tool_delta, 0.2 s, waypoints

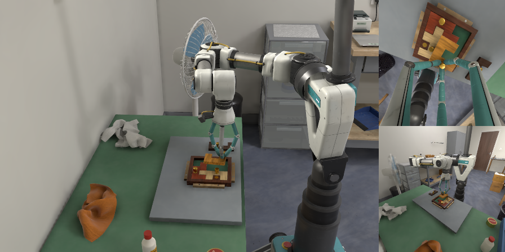R 99 817 1178, -1 100 0, 20 0 98, 8, tips 0 -8 198, 10 6 198, -10 6 198. Base. Camera 1708, -1 51 86, 100 3 0

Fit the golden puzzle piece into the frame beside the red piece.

R494510515499499492492t500513495i484491493m516488492 B500500500
